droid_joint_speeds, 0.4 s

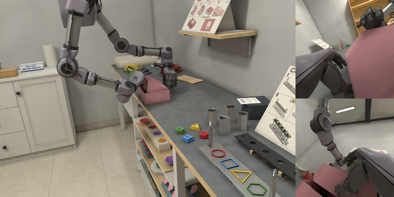R joints -26 1 93 127 -61 -121, 306 -15 941, 58 75 -33, 30 18 94, 65, tips 15 6 124, 24 86 126, 5 87 125, -14 86 122, -36 87 109. L joints 25 -8 56 51 -89 -81, 453 14 858, -25 -36 -90, -11 93 -34, 57, tips 15 -11 124, 24 -83 125, 5 -83 125, -14 -83 122, -36 -83 110. Torso joints 598. Base. Camera 124 -1464 1318, 13 93 -33, 98 -16 -8

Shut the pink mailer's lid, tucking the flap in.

[0.02, 0.00, -0.02, 0.00, 0.00, 0.00, 0.30, 0.000, 0.000, 0.000, 0.000, 0.000, 0.000, 0.000, 0.000, 0.000, 0.000, 0.000, 0.000, 0.000, 0.000, 0.000, 0.00, 0.00, 0.00, 0.00, 0.00, 0.00, 0.41, 0.000, 0.000, 0.000, 0.000, 0.000, 0.000, 0.000, 0.000, 0.000, 0.000, 0.000, 0.000, 0.000, 0.000, 0.000, 0.000, 0.000, 0.000, 0.000]
